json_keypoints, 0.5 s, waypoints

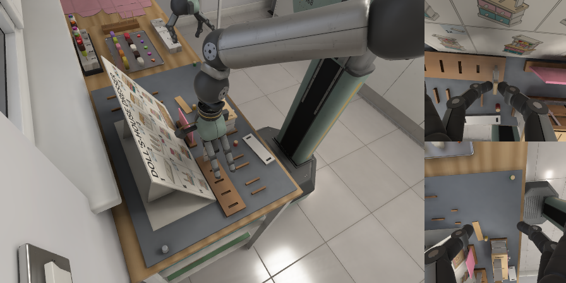R 460 -260 1004, -1 1 -100, -100 -1 1, 69, tips 0 -44 145, 23 102 129, 0 42 146, -23 103 129. L 569 139 897, 0 0 -100, 1 -100 0, 6, tips 0 13 145, 23 -102 129, 0 -11 146, -23 -103 129. Base. Camera 761 483 1471, -30 -50 -81, -89 46 5
{"right": {"points": [461.2, -260.8, 1123.8, 504.3, -259.7, 1003.3, 415.3, -260.5, 1004.3], "thumb": [0.0, -44.4, 145.0], "index": [23.0, 102.2, 129.2], "middle": [0.0, 42.3, 146.2], "ring": [-23.0, 102.5, 129.1]}, "left": {"points": [569.3, 138.8, 1017.2, 569.6, 125.8, 897.2, 569.4, 152.3, 897.2], "thumb": [0.0, 12.7, 144.9], "index": [23.0, -102.0, 129.3], "middle": [0.0, -11.5, 146.5], "ring": [-23.0, -102.6, 129.2]}, "base": [0.0, 0.0, 0.000]}

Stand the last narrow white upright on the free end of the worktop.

{"right": {"points": [461.1, -260.9, 1123.8, 504.4, -259.8, 1003.3, 415.1, -260.7, 1004.3], "thumb": [0.0, -44.6, 145.2], "index": [23.0, 102.3, 129.2], "middle": [0.0, 42.1, 146.5], "ring": [-23.0, 102.6, 129.0]}, "left": {"points": [569.3, 138.8, 1017.2, 569.5, 129.0, 897.2, 569.4, 149.0, 897.3], "thumb": [0.0, 1.4, 140.6], "index": [23.0, -96.1, 134.3], "middle": [0.0, 6.0, 139.4], "ring": [-23.0, -96.6, 134.2]}, "base": [0.1, -0.1, 0.000]}
